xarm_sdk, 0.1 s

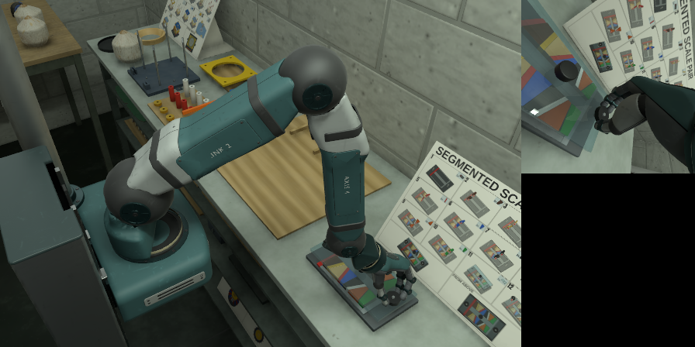R 496 -228 58, -2 -33 -94, 100 -6 0, 26, tips 15 25 125, 24 67 126, 7 66 127. Base. Camera -55 -600 939, 38 65 -65, 86 -52 -2
arm.set_servo_cartesian([496.1, -227.9, 58.4, 179.8, 19.3, 86.4])
arm.set_gripper_position(231)
arm.move_thumb(14.7, 25.2, 125.4)
arm.move_index(24.1, 66.7, 126.2)
arm.move_middle(6.5, 65.8, 126.6)
base.move(0.0, 0.0, 0.0)

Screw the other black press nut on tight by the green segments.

arm.set_servo_cartesian([495.1, -227.3, 56.6, 180.1, 19.2, 86.4])
arm.set_gripper_position(91)
arm.move_thumb(17.7, 50.2, 115.4)
arm.move_index(22.1, 57.7, 122.2)
arm.move_middle(5.5, 56.8, 120.6)
